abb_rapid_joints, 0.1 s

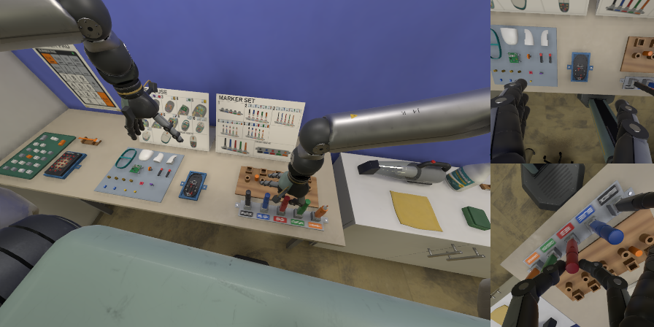R joints 104 22 -114 123 -68 1 131, 397 -82 154, 0 -1 -100, 54 84 -1, 17, tips 0 -18 145, 23 103 129, 0 17 147, -23 102 129. L joints 147 60 -138 116 -83 24 -134, 447 378 329, 0 0 -100, 0 -100 0, 126, tips 0 76 145, 23 -74 147, 0 -74 147, -23 -74 147. Torso joints 811. Base. Camera 126 17 708, 57 12 -81, 21 -98 0
T_ROB_R: MoveAbsJ [104.2,22.4,-114.4,123.1,-67.5,0.7,131.0], vmax, fine, tool0;
T_ROB_R: g_MoveTo 17.0;
T_ROB_R: Set_thumb [0.0,-18.0,145.3];
T_ROB_R: Set_index [23.0,103.2,128.5];
T_ROB_R: Set_middle [0.0,16.6,147.0];
T_ROB_R: Set_ring [-23.0,102.4,129.0];
T_ROB_L: MoveAbsJ [146.7,59.8,-138.0,116.0,-82.6,23.9,-133.6], vmax, fine, tool0;
T_ROB_L: g_MoveTo 126.1;
T_ROB_L: Set_thumb [0.0,75.7,144.9];
T_ROB_L: Set_index [23.0,-74.0,146.6];
T_ROB_L: Set_middle [0.0,-74.0,146.6];
T_ROB_L: Set_ring [-23.0,-74.0,146.6];
Set_torso [811.2];
Set_base [0.0,0.0,0.0];

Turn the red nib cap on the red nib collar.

T_ROB_R: g_MoveTo 1.9;
T_ROB_R: Set_thumb [0.0,-13.0,143.3];
T_ROB_R: Set_index [23.0,100.2,131.5];
T_ROB_R: Set_middle [0.0,8.6,144.1];
T_ROB_R: Set_ring [-23.0,99.4,132.0];
Set_base [0.1,0.2,0.0];
